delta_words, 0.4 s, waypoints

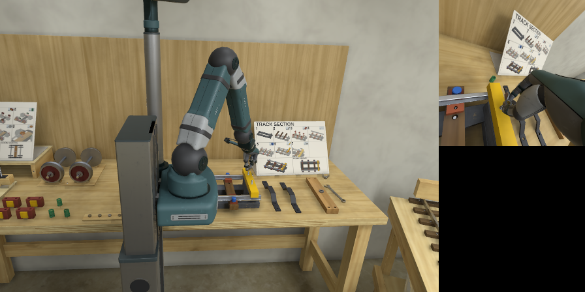R 163 636 1342, -7 99 8, 64 -2 76, 4, tips 15 34 124, 15 62 125, 7 45 64. Base. Camera 781, 1 37 93, 100 -4 0

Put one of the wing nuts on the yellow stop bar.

R down 2 tipaway 1 close 4t501510497i502490497m500500500 B500500500
